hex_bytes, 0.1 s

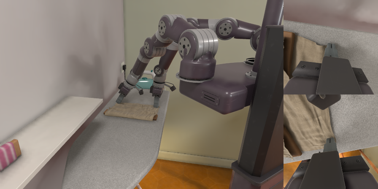R 89 516 1106, -8 100 3, 26 -1 97, 1. L -143 512 1160, -51 85 13, 25 0 97, 2. Base. Camera 1410, 0 37 93, 100 0 0

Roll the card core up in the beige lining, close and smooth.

8117DD782800800800FFF8427E57A18087F1807FFF800800800
